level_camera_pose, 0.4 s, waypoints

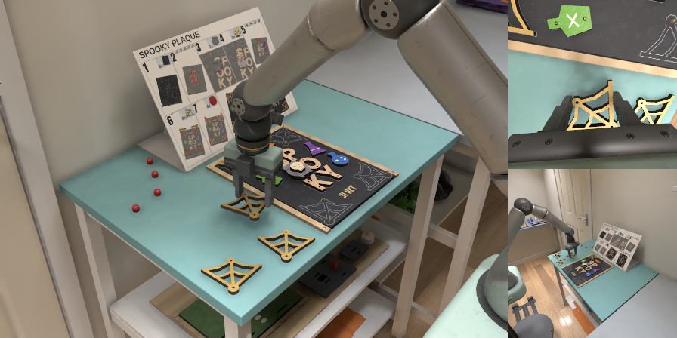R -9 689 913, 0 100 0, 88 0 -47, 59. Base. Camera 1537, -1 56 83, 100 1 0
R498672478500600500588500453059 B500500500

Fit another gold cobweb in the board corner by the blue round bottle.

R521669491501600499600499499051
